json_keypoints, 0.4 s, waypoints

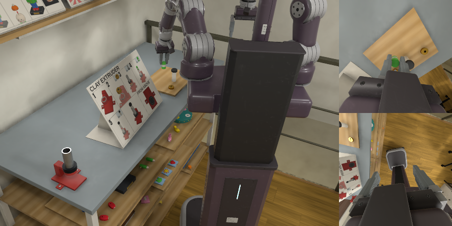R 349 -23 390, 0 0 -100, 0 -100 0, 94. L 568 344 133, 20 5 -98, 28 -96 1, 23. Base. Camera -1042 259 909, 82 2 -57, 5 -100 3
{"right": {"points": [349.6, -22.9, 510.4, 349.2, 34.0, 390.3, 349.2, -80.0, 390.5]}, "left": {"points": [543.3, 337.9, 249.9, 573.8, 323.5, 132.8, 561.6, 364.8, 132.4]}, "base": [0.0, 0.0, 0.000]}

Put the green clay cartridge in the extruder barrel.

{"right": {"points": [349.4, -22.9, 510.4, 349.3, 34.0, 390.3, 349.3, -80.0, 390.4]}, "left": {"points": [427.9, 361.2, 317.9, 441.0, 345.0, 198.1, 425.8, 380.5, 197.9]}, "base": [0.0, 0.1, 0.000]}
